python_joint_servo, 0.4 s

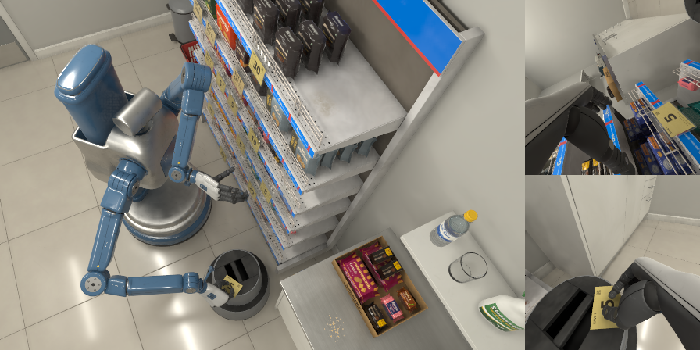R joints -2 67 -15 110 -132 44 -102, 658 -451 434, 18 54 -82, 83 -53 -17, 7, tips 22 47 176, 22 89 178, 9 62 98, -14 58 88, -30 57 79. L joints 151 -9 -116 127 63 -89 62, 572 -77 922, 73 65 -20, -67 74 -5, 136, tips 21 16 175, 30 -148 177, 6 -149 178, -18 -150 173, -40 -147 146. Torso joints 15. Camera 881 -805 2550, -12 44 -89, 94 33 4
right.servo_j([-0.033, 1.164, -0.270, 1.924, -2.312, 0.770, -1.773])
right.gripper.move(0.007)
right.move_thumb(0.022, 0.047, 0.176)
right.move_index(0.022, 0.089, 0.178)
right.move_middle(0.009, 0.062, 0.098)
right.move_ring(-0.014, 0.058, 0.088)
right.move_little(-0.030, 0.057, 0.079)
left.servo_j([2.643, -0.151, -2.022, 2.218, 1.104, -1.555, 1.075])
left.gripper.move(0.136)
left.move_thumb(0.021, 0.016, 0.175)
left.move_index(0.030, -0.148, 0.177)
left.move_middle(0.006, -0.149, 0.178)
left.move_ring(-0.018, -0.150, 0.173)
left.move_little(-0.040, -0.147, 0.146)
torso.move(0.015)

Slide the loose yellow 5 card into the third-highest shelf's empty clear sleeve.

right.servo_j([-0.062, 1.074, -0.220, 1.925, -2.565, 0.797, -1.632])
right.gripper.move(0.004)
right.move_thumb(0.022, 0.050, 0.175)
right.move_index(0.022, 0.085, 0.177)
right.move_middle(0.009, 0.062, 0.099)
right.move_little(-0.030, 0.056, 0.081)
